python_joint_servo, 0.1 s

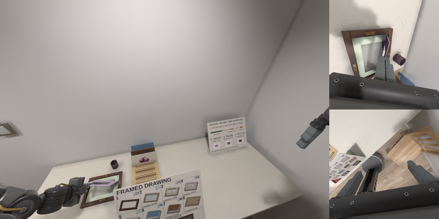R joints -25 141 38 108 -74 42 142, 452 -378 564, 0 0 -100, 0 -100 0, 110. L joints 49 85 -122 118 22 -40 3, 318 529 113, 56 14 -82, 79 21 58, 0. Torso joints 904. Base. Head 14 32. Camera 137 23 822, 82 21 -53, 25 -97 0
right.servo_j([-0.440, 2.459, 0.663, 1.884, -1.295, 0.738, 2.483])
right.gripper.move(0.110)
left.servo_j([0.852, 1.490, -2.135, 2.066, 0.392, -0.690, 0.046])
left.gripper.move(0.000)
torso.move(0.904)
base.move(0.000, 0.000, 0.000)
head.move(0.249, 0.560)

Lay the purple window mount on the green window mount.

right.servo_j([-0.441, 2.460, 0.663, 1.882, -1.295, 0.738, 2.483])
left.servo_j([0.867, 1.449, -2.108, 2.086, 0.337, -0.830, 0.187])
